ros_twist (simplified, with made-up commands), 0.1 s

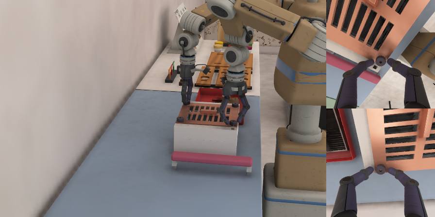R 446 -96 921, 0 0 -100, 13 99 0, 33, tips 0 -25 146, 0 25 147. L 259 92 920, 0 0 -100, -84 -54 0, 30, tips 0 24 145, 0 -23 146. Base. Camera 226 1775 1576, 16 -93 -35, -99 -17 0

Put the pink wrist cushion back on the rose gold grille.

right_twist: {linear: {x: 0.000, y: 0.000, z: 0.000}, angular: {x: 0.00, y: 0.00, z: 0.00}}
right_gripper: {position: 0.034}
right_thumb: {thumb_x: 0.000, thumb_y: 0.000, thumb_z: 0.000}
right_index: {index_x: 0.000, index_y: 0.000, index_z: 0.000}
left_twist: {linear: {x: 0.000, y: 0.000, z: 0.000}, angular: {x: 0.00, y: 0.00, z: 0.00}}
left_gripper: {position: 0.033}
left_thumb: {thumb_x: 0.000, thumb_y: 0.000, thumb_z: 0.000}
left_index: {index_x: 0.000, index_y: 0.000, index_z: 0.000}
cmd_vel: {linear: {x: 0.000, y: 0.000}, angular: {z: 0.00}}
